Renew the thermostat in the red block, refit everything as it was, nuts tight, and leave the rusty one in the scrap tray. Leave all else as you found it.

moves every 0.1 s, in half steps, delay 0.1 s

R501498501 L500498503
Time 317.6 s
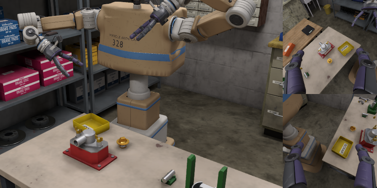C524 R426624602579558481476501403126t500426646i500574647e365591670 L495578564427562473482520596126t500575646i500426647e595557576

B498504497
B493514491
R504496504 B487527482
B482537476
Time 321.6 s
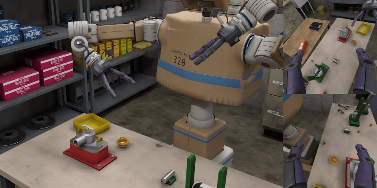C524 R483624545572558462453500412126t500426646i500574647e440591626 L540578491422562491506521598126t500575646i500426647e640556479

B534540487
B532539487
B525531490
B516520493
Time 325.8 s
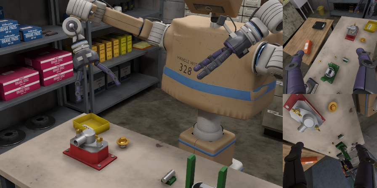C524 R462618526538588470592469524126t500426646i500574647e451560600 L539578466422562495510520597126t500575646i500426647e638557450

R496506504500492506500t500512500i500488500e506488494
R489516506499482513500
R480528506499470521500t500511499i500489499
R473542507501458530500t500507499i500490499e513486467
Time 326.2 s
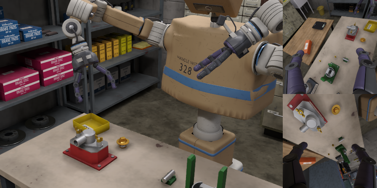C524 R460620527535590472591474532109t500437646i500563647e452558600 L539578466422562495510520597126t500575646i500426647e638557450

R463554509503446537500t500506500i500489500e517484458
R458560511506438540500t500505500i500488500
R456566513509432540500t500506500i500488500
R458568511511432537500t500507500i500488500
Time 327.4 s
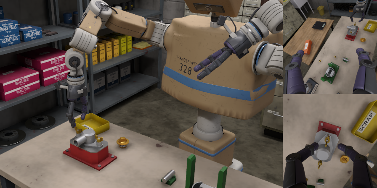C524 R442649530500600500537500593045t500466646i500527647e458560580 L539578466422562495510520597126t500575646i500426647e639556450

Rt500508498i500486496
Rt500504500i500499500
R501500501t500509497i500488496
R501512501t500500501i500506502
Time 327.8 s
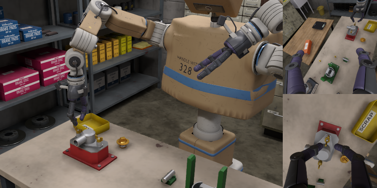C524 R442649530500600500537500593027t500476645i500519645e458560581 L539578466422562495510520597126t500575646i500426647e639557450

R500524503
R500530503
R501528501500500500500e492532494
R511518503i500501500
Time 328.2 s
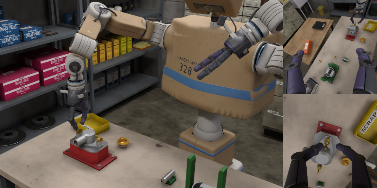C524 R442654530500600500537500593031t500476646i500523647e457563580 L539578466422562495510520597126t500575646i500426647e639557450

R518506504
R523498506
R521498510
R520498517
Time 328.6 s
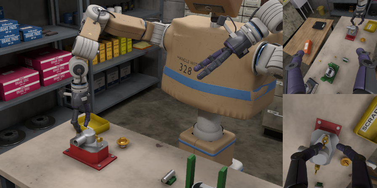C524 R445656531500600500537500593033t500474646i500524647e456566581 L539578466422562495510520597126t500575646i500426647e638557450

R517496523
R510494530t500502500
R500494537
R480496534t500503499
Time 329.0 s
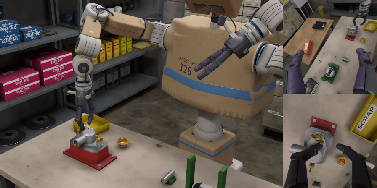C524 R448656535500600500537500593034t500474647i500524647e454565585 L539578466422562495510520597126t500575646i500426647e639557450

R465496524500502500500t500503499
R460496503500504500500
R465496482
R482498465500502500500
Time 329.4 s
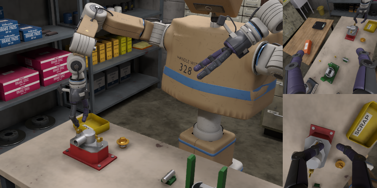C524 R441655538500600500538500592030t500478645i500524647e453565588 L539578467422562495510520597126t500575646i500426647e639557450

R500498458500502500500
R524498465500502500500t500498501
R540496477499502501500t500497501
R544496501499502501500t500497501
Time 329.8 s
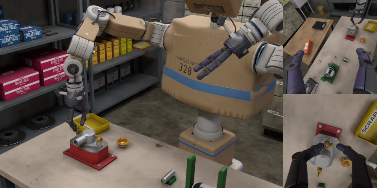C524 R442656530501600500539500592030t500477646i500524647e456566580 L539578466422562495510520597126t500575646i500426647e638557450

R540496523500504500500t500498500
R523498540
R503498545500502500500
R480498540500502500500
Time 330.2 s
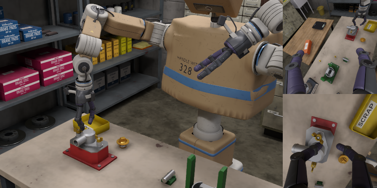C524 R448655535500600500541500591034t500473646i500524647e454565584 L540578466422562495510520597126t500575646i500426647e639557450

R465498527t500503499
R459498504500502500500
R465498482500504500500t500502500
R482498465
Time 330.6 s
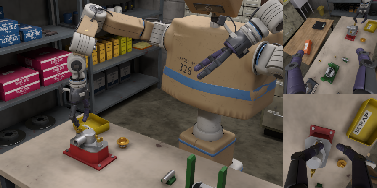C524 R441655537500600500543500590031t500477645i500524647e452566588 L539578467422562495510520597126t500575646i500426647e639557450

R500496458500502500500t500499501
R523496466500502500500t500497501
R538496479
R544498501499502501500t500497501
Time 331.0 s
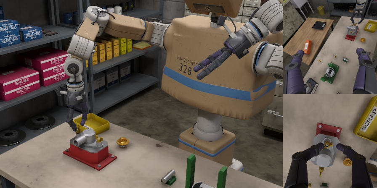C524 R442655530501600500544499590031t500477646i500524647e456567580 L539578466422562495510520597126t500575646i500426647e638557450

R540498523
R523498540500502500500
R504496544500504500500t500501499
R482496538t500502499e493492527
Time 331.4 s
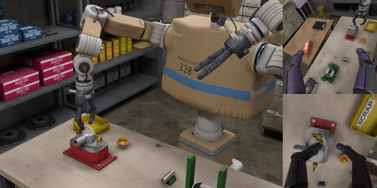C524 R448655534500600500546500589034t500473647i500524647e454566584 L540578466422562495510520597126t500575646i500426647e639557450

R465498527t500503499
R459498504501502499500
R463498483
R479498465500504500500
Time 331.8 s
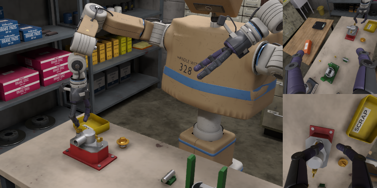C524 R442655537500600500547500588030t500477646i500524647e453565588 L539578467422562495510520597126t500575646i500426647e639557450

R500498458t500499500
R523496466499502501500t500498500
R538496479499502501500
R544496501
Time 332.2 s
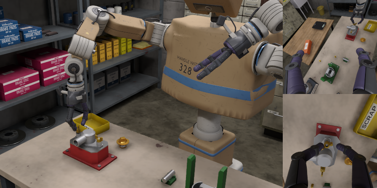C524 R442655530500600500549500587031t500476646i500524647e456567580 L539578466422562495510520597126t500575646i500426647e638557450

R541496521500502500500t500499500e496490518
R523496537e490492530
R506498545500504500500t500501500e487496535
R482498541t500502500e489502528
